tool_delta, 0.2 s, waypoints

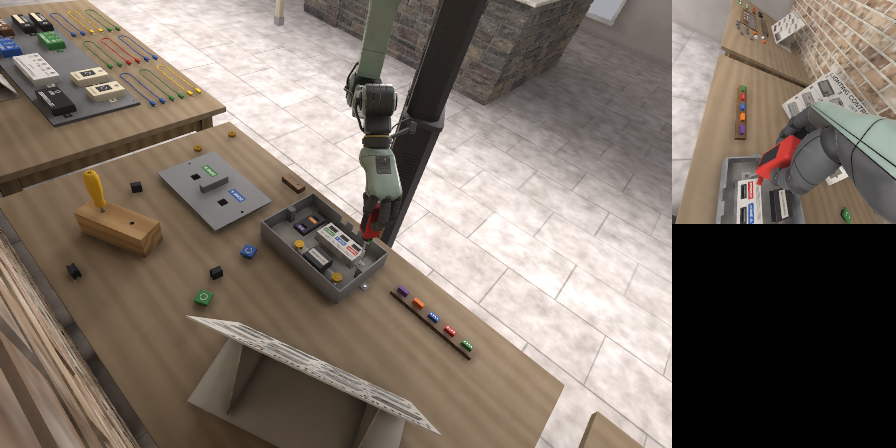R 205 628 664, -1 100 1, 23 1 -97, 36, tips 18 27 149, 31 81 150, 9 83 150, -14 51 67. Base. Camera 835, 12 71 70, 99 -17 0

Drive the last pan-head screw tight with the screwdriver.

R488482470500500508485t505533490i498485496m499484494r500500500 B500500500
